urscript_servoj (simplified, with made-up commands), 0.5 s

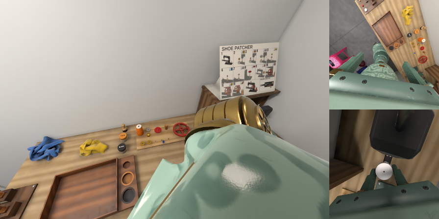R joints -41 18 77 98 69 -104 77, -48 -689 901, -7 -28 -96, -96 27 -1, 45. L joints 140 12 -100 76 -91 125 -160, 410 38 1367, 0 0 -100, 0 -100 0, 110. Torso joints 405. Base. Head -60 42. Camera 86 -73 1449, 37 -64 -67, -87 -50 0
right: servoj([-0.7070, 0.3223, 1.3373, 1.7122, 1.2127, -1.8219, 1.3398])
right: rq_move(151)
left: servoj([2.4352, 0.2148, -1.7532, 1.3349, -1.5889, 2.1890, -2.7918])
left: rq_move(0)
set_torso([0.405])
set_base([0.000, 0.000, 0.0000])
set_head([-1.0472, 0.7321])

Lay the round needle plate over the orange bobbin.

right: servoj([-0.6870, 0.3000, 1.3118, 1.7064, 1.1366, -1.7571, 1.3111])
right: rq_move(176)
set_base([0.000, 0.000, 0.0002])
